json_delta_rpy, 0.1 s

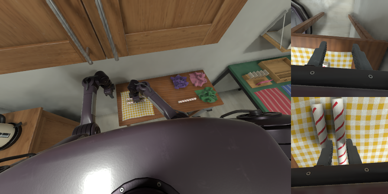R 469 -7 797, 0 0 -100, -100 0 0, 26. L 538 175 841, 0 0 -100, 100 0 0, 50. Base. Head -12 63. Camera 118 -12 1529, 44 -9 -89, -20 -98 0

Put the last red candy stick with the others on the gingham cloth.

{"right": {"position": {"x": -0.2, "y": -0.9, "z": 5.4}, "grip": 0.26}}
